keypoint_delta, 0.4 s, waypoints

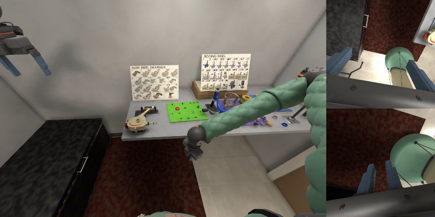R 158 656 314, 0 100 0, 51 0 -86, 22. L -535 189 439, 0 100 0, 100 0 7, 110. Base. Head -4 41. Camera 1422, 0 66 75, 100 0 0

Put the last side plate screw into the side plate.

R580555507485500481520500521 L499500500501501500501500500 B500500500
